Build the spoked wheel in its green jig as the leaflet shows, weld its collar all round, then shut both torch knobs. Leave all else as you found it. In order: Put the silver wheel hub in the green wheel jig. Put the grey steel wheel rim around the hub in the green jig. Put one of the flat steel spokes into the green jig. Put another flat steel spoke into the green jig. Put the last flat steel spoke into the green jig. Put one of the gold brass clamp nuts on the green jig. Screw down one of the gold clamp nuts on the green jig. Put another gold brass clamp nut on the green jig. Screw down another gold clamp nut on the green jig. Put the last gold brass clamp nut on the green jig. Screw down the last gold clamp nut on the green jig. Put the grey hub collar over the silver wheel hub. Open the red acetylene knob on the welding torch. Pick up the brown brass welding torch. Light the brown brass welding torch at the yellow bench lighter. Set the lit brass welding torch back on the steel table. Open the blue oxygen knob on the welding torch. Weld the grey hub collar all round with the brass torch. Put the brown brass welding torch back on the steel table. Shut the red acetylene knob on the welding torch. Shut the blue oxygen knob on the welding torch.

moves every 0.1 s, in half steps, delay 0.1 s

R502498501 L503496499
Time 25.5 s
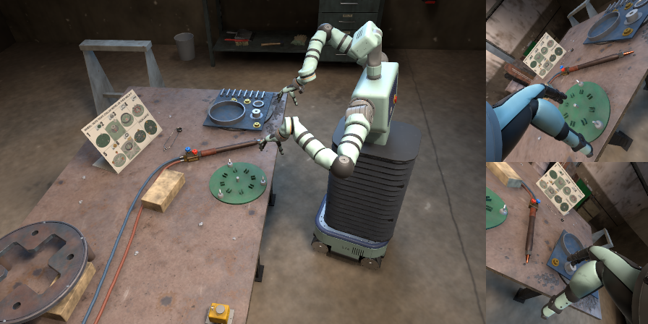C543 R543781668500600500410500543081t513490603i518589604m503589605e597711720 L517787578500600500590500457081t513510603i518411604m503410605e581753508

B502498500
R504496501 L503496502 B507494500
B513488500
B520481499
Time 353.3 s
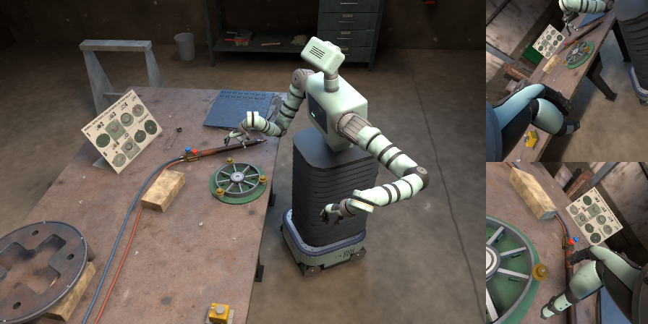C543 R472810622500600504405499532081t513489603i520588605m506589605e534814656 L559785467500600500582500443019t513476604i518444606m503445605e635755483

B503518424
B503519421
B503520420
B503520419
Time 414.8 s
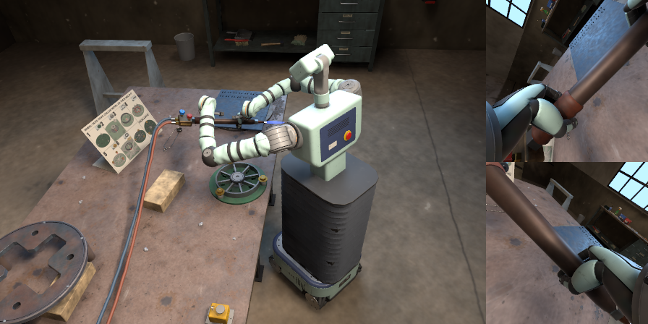C543 R475805653476597495480500598000t512539601i519543604m504536599e555751669 L432787642477597495521499402008t513471602i518448603m505453602e450767553

R499470494500498507500 L512430508499500509500
R501476496498498506500 L513442506
R502486494i497484492m500497499 L511460505501500503500
Rt500515493 L508474506
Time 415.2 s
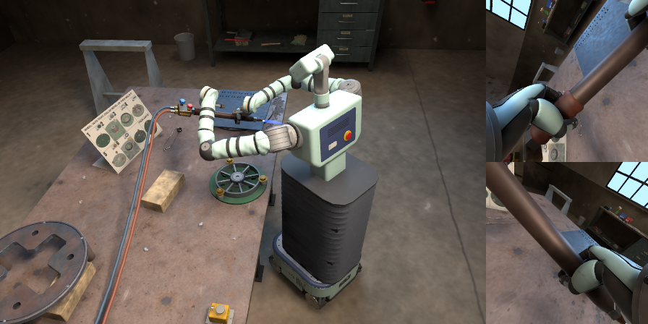C543 R474799653471595494480500598000t512539601i518543604m504536599e556749671 L432777643472596494521500402008t513471602i518448603m505453602e449763555

Rm500496498
Rt497517492
hold
Rm499495497
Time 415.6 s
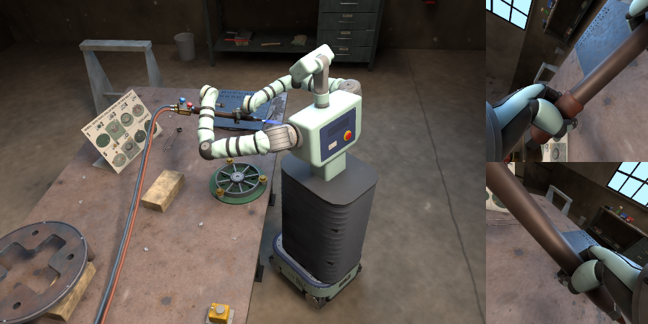C543 R474799653471595493480501598000t514538601i520542604m505536600e556749671 L432777643472596494521500402008t513471602i518448603m505453602e449763555

L511478505
B496502501
B488508504
B479514508
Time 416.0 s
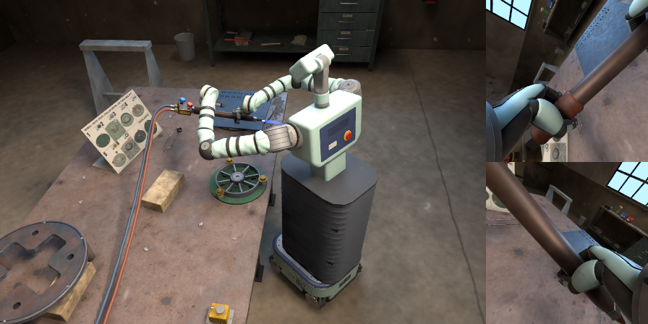C543 R474799652471595493479501598000t513538601i520542604m505535600e556749668 L432777642472596493521499402008t513471602i518448603m505453602e449762552

B470520512
L508478491 B461525515
B454529517
B450532518
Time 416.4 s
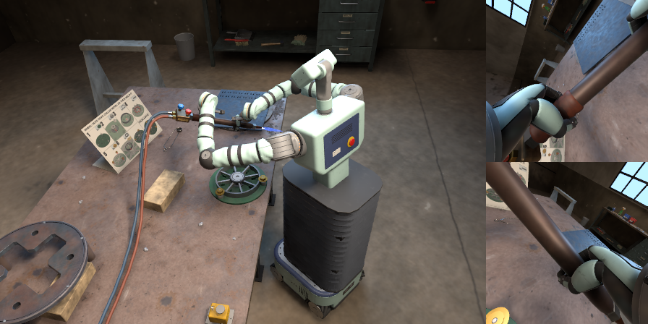C543 R473799629471595492476501597000t513538602i520542604m505535600e554749647 L432776618472596492525500403007t512470601i518448604m505453601e453762526

B447533520
Lt504479491i499514496m500505498 B446534520
B447534520
B450532519
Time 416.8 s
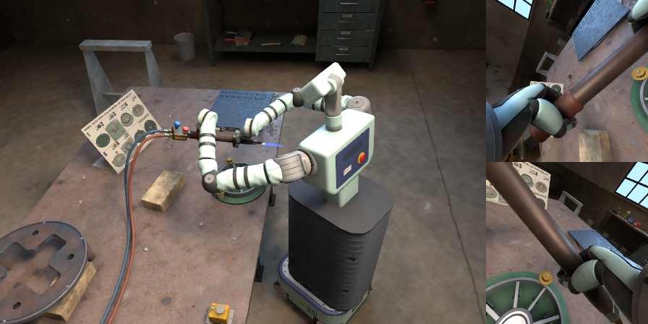C543 R473799595472595491470500595000t513538602i520542604m505535600e553749617 L433776581472596491531500405007t512469601i519447604m505453602e459762492

B455529517
B461525515
R504496505 B468520512
B478514508
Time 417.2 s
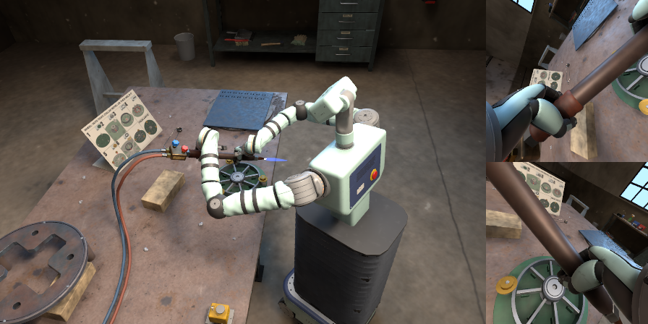C543 R475799566472595490465500594000t513538602i520542604m505535600e553750595 L435776551473596490536500407007t512469601i519447604m505453602e466762466

B488508505
hold
hold
hold
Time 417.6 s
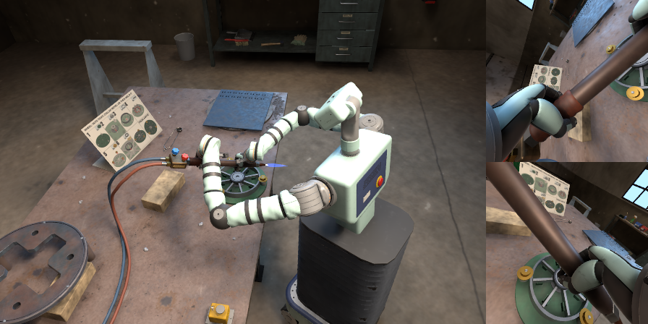C543 R476799560472595489464500593000t513538602i520542604m505535600e554750592 L436776544473596489537500407007t512469601i519447604m505453602e467762461

hold
hold
hold
hold
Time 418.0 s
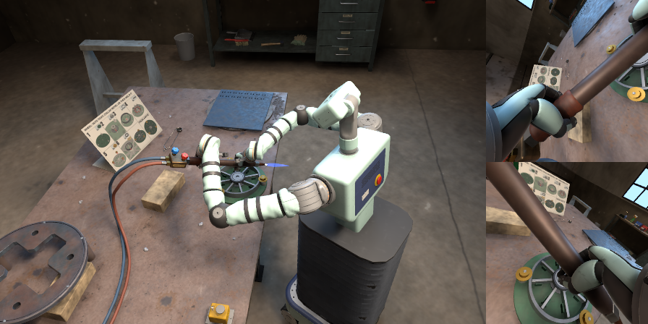C543 R476799560472595489464500593000t513538602i520542604m505535600e553749591 L436776544473596489537500407007t512469601i519447604m505453602e467762461

Lt505480491i499516494
hold
hold
R506494499500500500500
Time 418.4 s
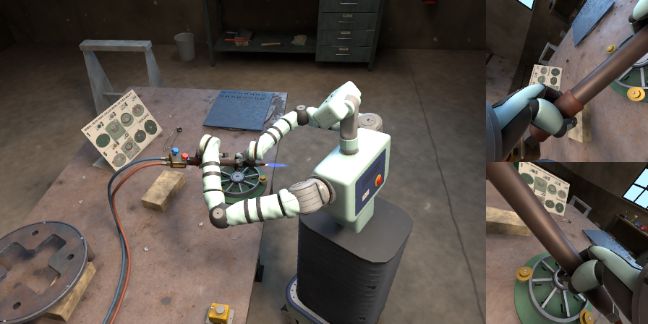C543 R476799561472595489464500593000t513538602i520542604m505535600e553749591 L436776545473596489537500407006t514470601i520448604m505454602e467762461

R503492499499500502500t497517492 L507482500499500502500
R495486504499498504500 L506466509497500508500
R487480513499498509500 L504446522497502512500
R483476518497498512500 L505434528495502514500
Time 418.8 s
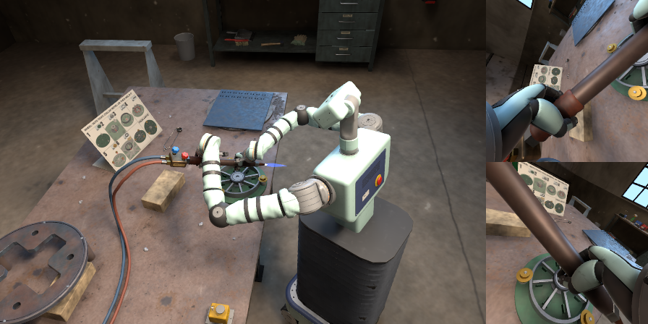C543 R474798561469594488465500594000t513538602i520542603m504535600e554749592 L435773546470594488537500407006t514470601i521448604m505454602e466759464

R480476518495498514500 L507432532495502514500
R479474517494500515500 L507430532495502514500
R478472514494500515500 L509430530494504515500
R478470514495500514500 L508430527496504517500
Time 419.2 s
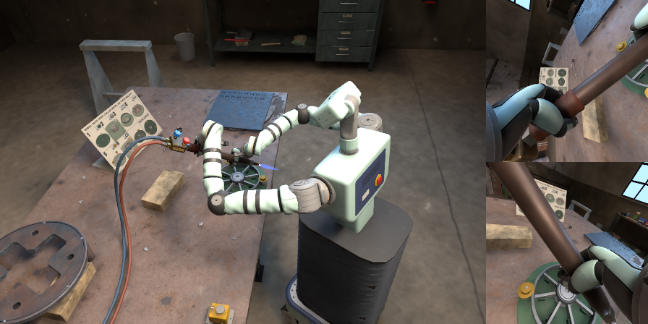C543 R468794565459590484465500594000t513538602i520542603m504535600e555750594 L434761552460590484536499407006t514470601i521448604m505455601e466752473

R477470516495500514500 L509430530496502517500
R474468516495500514500 L510432531494502515500
R474470516494502515500 L512432532495504514500
R475468515496502517500 L512432532497504515500
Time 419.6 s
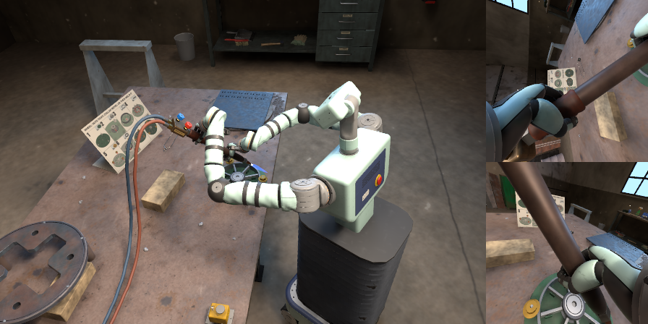C543 R462788569450584481466501594000t513538602i519541603m505535600e556749595 L434749559450584481534499406006t515470601i521448604m505455601e467744482

R477468516497502515500t496517492i496485492 L513434531496502517500
R478470514495502514500 L514438529495502514500t502479491m500501499
R479472513497502512500 L514442526497502512500
R487474513499500509500i496484491m499495497 L511454522499502509500
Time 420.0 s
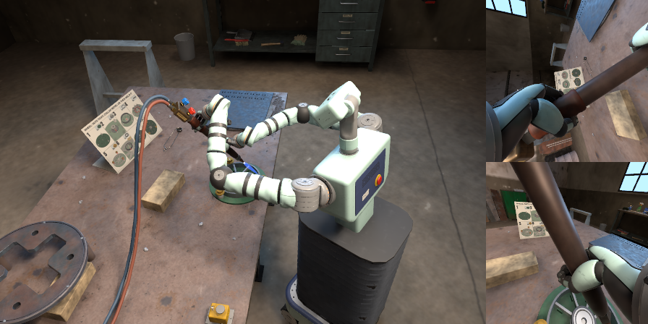C543 R455782573440578479468501595000t513538602i519542604m505535600e555749594 L435738565441578479533500406005t515470602i521448604m505456601e470738490

R495478511499500504500i496483491 L508464517
R499488509 L505476513
R502496504 L506484509
R503498499
